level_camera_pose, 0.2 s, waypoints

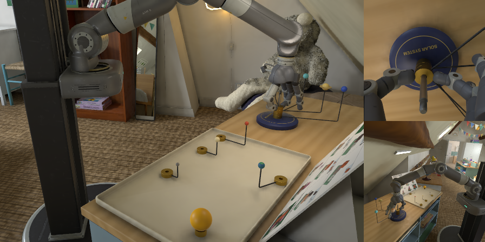R 377 426 1161, -2 100 2, 81 0 59, 29, tips 0 -28 157, 30 95 176, 0 24 159, -30 96 176. Base. Camera 1207, 0 38 92, 100 0 0
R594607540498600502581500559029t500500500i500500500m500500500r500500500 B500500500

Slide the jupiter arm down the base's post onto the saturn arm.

R594606540498600502581501559032t500498500i500500499m500503500
